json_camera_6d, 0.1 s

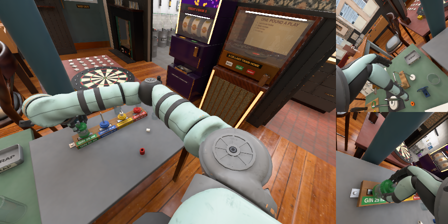R -364 58 515, -11 73 67, -12 -68 72, 34, tips 12 15 104, 18 62 105, 3 62 105. L -504 114 139, -11 74 66, 79 47 -40, 81, tips 13 10 103, 18 -89 104, 3 -90 105. Base. Head -52 37. Camera 516, 11 -74 -66
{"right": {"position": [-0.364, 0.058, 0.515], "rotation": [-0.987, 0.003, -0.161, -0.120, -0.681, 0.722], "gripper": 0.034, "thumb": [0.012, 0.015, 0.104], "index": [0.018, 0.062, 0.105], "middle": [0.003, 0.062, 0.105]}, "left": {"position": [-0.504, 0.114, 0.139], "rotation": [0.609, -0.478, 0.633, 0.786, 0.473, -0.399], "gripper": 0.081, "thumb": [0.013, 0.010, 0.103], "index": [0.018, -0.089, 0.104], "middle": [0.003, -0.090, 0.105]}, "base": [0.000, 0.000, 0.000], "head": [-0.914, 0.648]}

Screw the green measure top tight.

{"right": {"position": [-0.364, 0.058, 0.515], "rotation": [-0.982, 0.028, -0.186, -0.155, -0.681, 0.716], "gripper": 0.036, "thumb": [0.011, 0.014, 0.104], "index": [0.018, 0.063, 0.105], "middle": [0.003, 0.063, 0.105]}, "left": {"position": [-0.504, 0.113, 0.140], "rotation": [0.609, -0.477, 0.633, 0.785, 0.473, -0.399], "gripper": 0.081, "thumb": [0.013, 0.010, 0.103], "index": [0.018, -0.089, 0.104], "middle": [0.003, -0.090, 0.105]}, "base": [0.000, 0.000, 0.000], "head": [-0.914, 0.648]}
